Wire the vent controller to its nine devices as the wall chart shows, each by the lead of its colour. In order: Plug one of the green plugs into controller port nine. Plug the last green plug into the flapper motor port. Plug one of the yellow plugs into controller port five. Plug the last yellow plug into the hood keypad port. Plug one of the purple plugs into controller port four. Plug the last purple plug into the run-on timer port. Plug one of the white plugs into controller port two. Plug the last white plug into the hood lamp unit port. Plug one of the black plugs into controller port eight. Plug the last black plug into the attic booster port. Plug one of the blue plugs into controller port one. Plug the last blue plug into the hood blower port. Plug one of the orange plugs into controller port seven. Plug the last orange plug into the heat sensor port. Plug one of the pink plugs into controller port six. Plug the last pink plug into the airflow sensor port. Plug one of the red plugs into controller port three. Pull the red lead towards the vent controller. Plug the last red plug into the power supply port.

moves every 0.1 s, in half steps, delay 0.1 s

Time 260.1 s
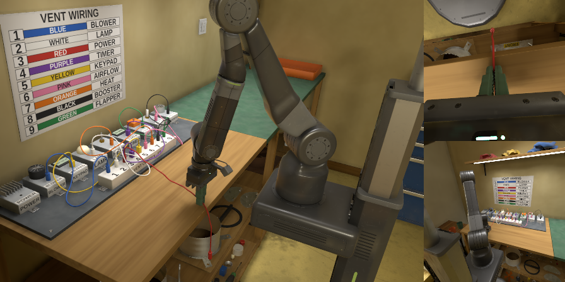C525 R504671490500600500450500414002e516522475

R502488501
R502470501
R500444500499504502500
R499424502500506500500
R499412502500506500500
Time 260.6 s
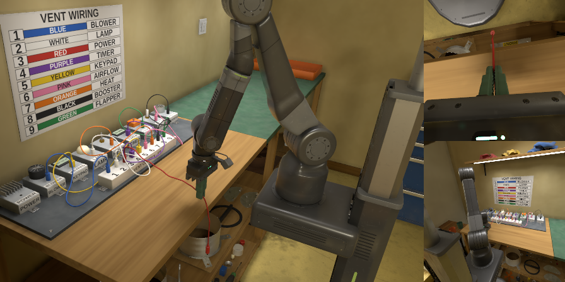C525 R503660490500600500448500415002e528513478

R497408501500506500500
R497406501500506500500
R497406501500506500500
R497406501500506500500
R496408500501506498500
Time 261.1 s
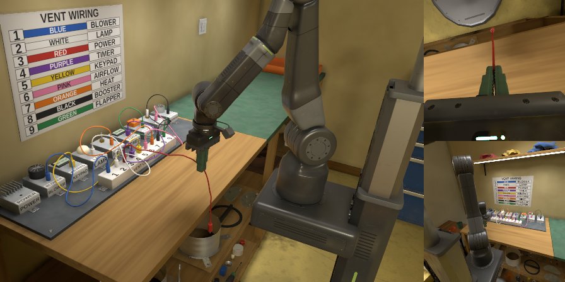C525 R503635490499600500443499418002e558502484

R488416497501510498500
R478424490500516500500
R460438481500522500500
R445454472500528500500
R433470464500536500500
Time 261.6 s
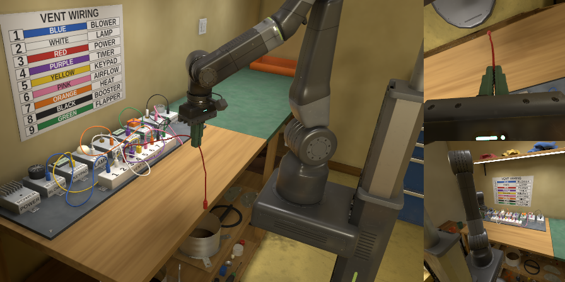C525 R493616485500600501428500431002e567501485

R430482461500540500500
R433492460498540499500
R435500459498538499500
R437506459499538502500
R439510460499540502500
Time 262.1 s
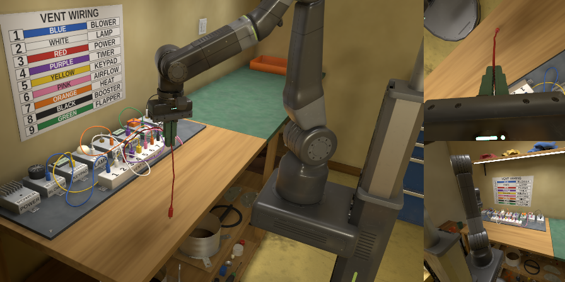C525 R476615475500600500409500458002e552504480

R442512462499540502500
R445514465500540500500
R455520474500540500500
R464528482499540502500
R475536491499540502500
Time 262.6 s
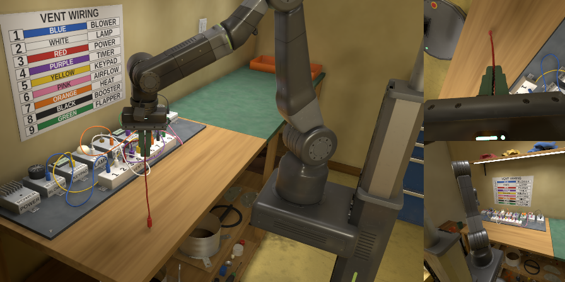C525 R462620467500600500400500495002e538509474

R484542502500538500500
R496550514500536500500
R507556525500534500500
R514556532499528502500
R518554538499522502500
